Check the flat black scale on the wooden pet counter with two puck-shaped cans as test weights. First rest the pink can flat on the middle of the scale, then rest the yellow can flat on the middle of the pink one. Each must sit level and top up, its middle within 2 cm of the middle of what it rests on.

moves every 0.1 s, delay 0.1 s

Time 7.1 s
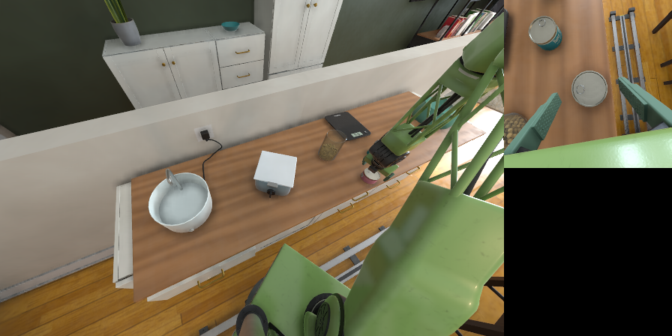C553 R648666371543586527553500415104e607499328

R506524504
R505522503500500499488
R504517502
R502512502
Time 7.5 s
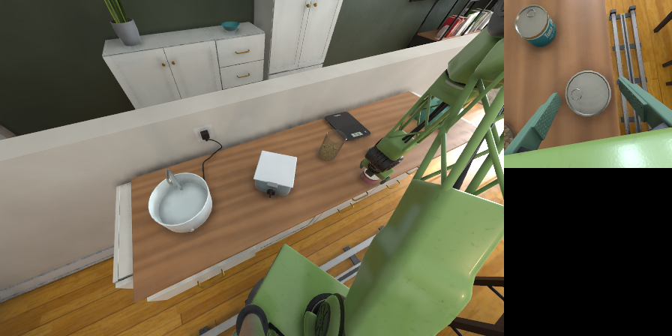C553 R650675372544586527553499415100e612506335

R502506501
hold
R500500500
hold
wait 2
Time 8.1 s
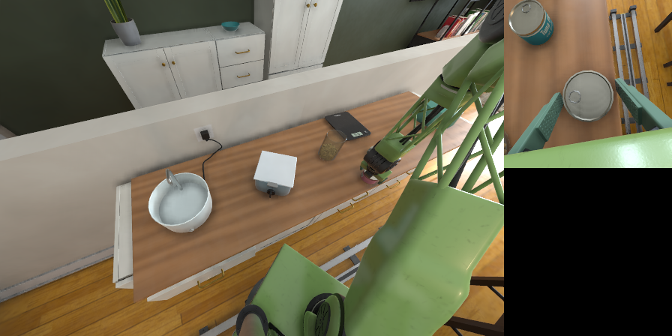C553 R651677372544586527553499415092e614509338

R500500500500500500460
R500500500500500500460
R500500500500500500460
R500500500500500500460
R500500500500500500490
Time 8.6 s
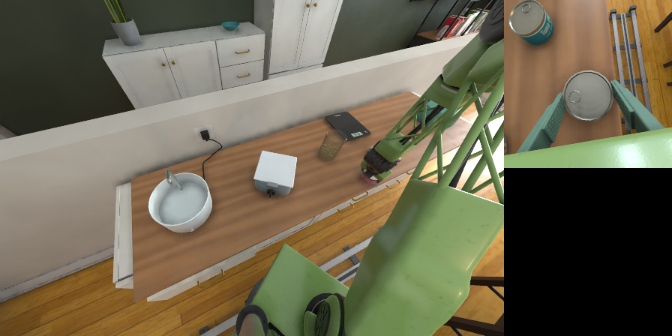C553 R651677372544586527553499415075e614509338

R499500500500500500490
R500492501500500501490
R500479502
R500466506
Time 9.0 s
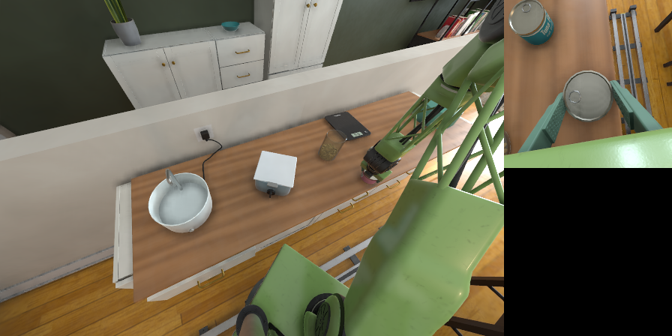C553 R651677372544586527553500415074e613508336

R500459513
R501463525500499499500
R502474539501497499500
R503488550500497500500
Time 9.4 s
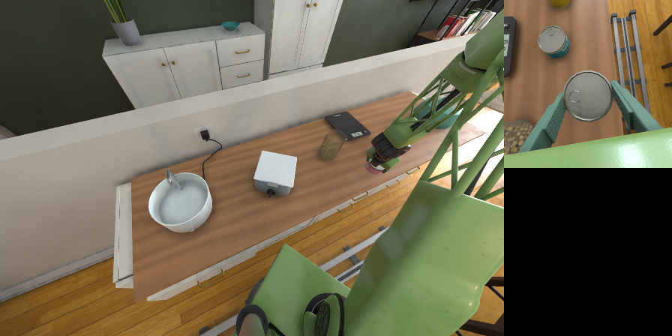C553 R651661379544586527554500416074e606498328

R503495553500497500500
R502498554501496500500
R502499553501496500500
R503499553500496500500
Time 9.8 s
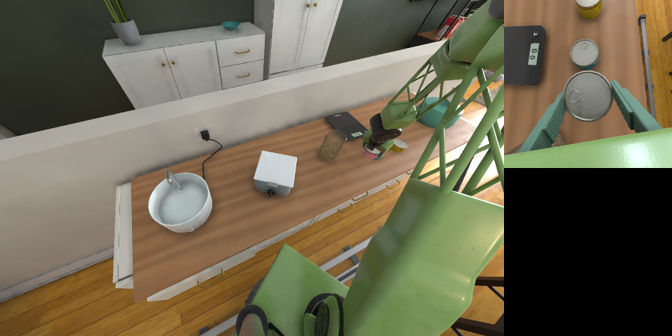C553 R652658400542586530558500419074e603501333

R502500553500495500500
R503500553501496500500
R503499553501496499500
R503499553500496499500
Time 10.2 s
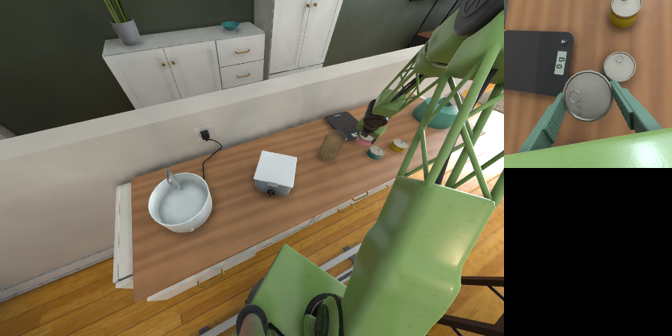C553 R653658423540586532563500422074e602508342

R503500553500496500500
R503500553501496500500
R503502553501497500500
R503505551500498499500
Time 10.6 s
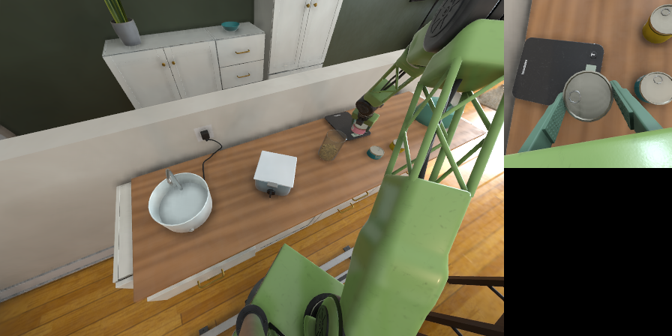C553 R654658446538586534567500426074e602518352

R503508548500498499500
R502509539
R502509529
R501506518501500500500
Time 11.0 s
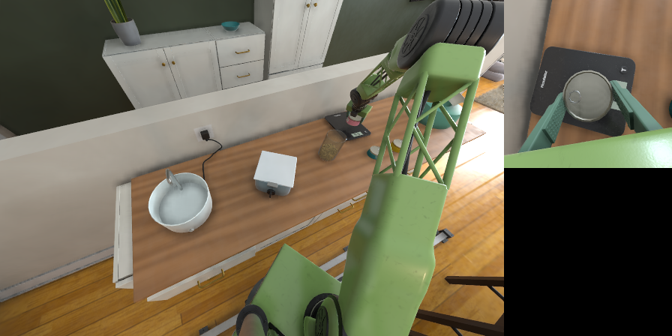C553 R655661466537586535569499428074e602531362

hold
hold
R500500499
hold
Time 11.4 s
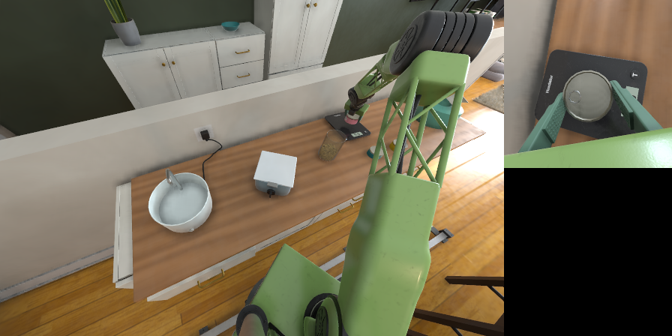C553 R656662471537586536569500428074e602534365

hold
hold
R501499500
hold
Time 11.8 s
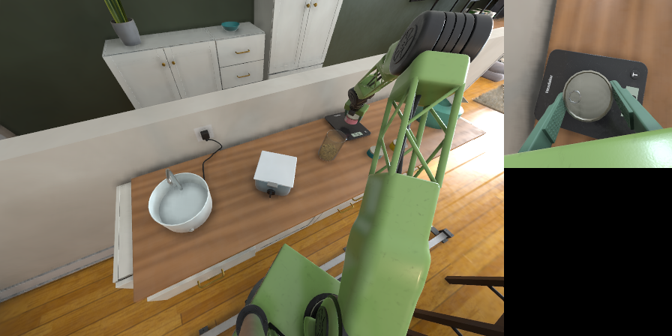C553 R656663471537586536569500428074e602534365

hold
hold
R499510503
R499520507
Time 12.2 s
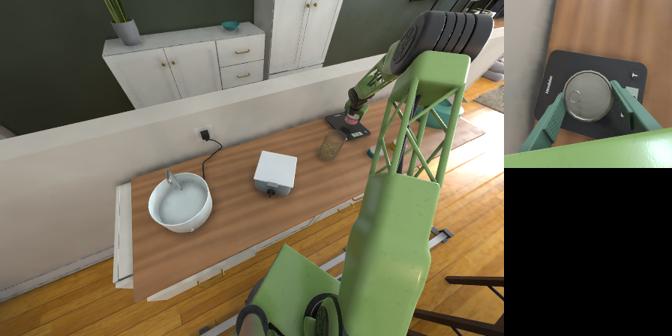C553 R656663471537586536569500428074e603534365

R499523507
R500516504
R500509502
R500509501
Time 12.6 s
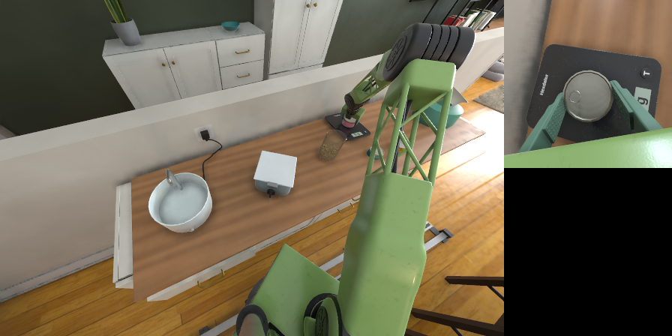C553 R656671474537586536569500428074e603540369

hold
hold
R500502500500500500521
hold
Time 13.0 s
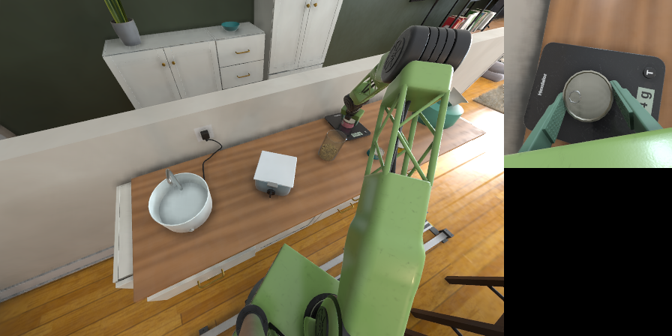C553 R656672474538586536569500428074e603542369

hold
hold
hold
hold
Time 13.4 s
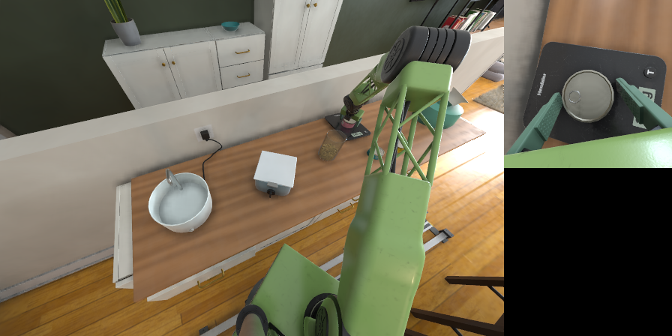C553 R656673474538585536569500428095e603542370

R500498499500500500509
R498486497
R497472494501500500500
R504462486502498498500
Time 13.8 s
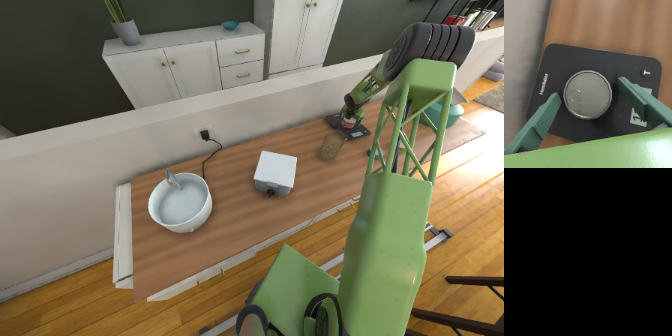C553 R655669473538585536569500428104e603540368

R515463478503496497500
R528475471502494497500
R537488468502492496500
R542497467502491496500
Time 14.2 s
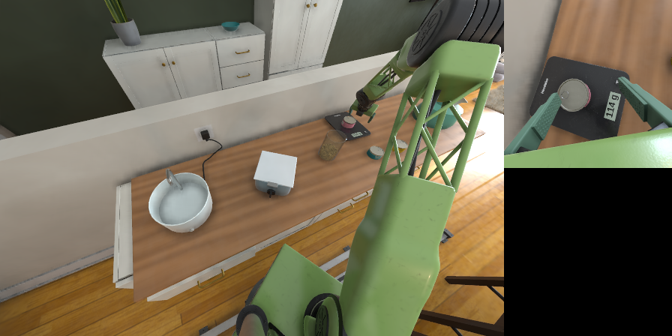C553 R664656463539582542574499433104e605527358

R542500467501490497500
R542501468501489498500
R541502469501488499500
R534501473501490499500
